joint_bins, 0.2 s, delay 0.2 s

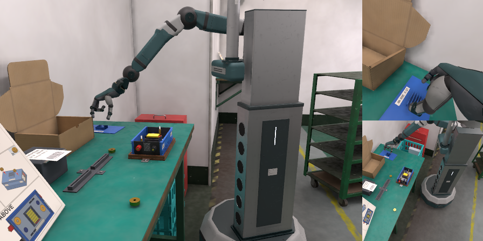R joints -86 69 69 -2 31, 82 743 63, -29 21 -93, 47 88 5, 40, tips 15 9 124, 15 84 125, 6 44 74. Torso joints 719. Base. Camera -1243 700 376, 94 -23 -26, -25 -97 -1

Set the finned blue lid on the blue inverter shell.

128 128 128 129 128 105 128 128 128 128 128 128 128 128 128 128 128 128 128
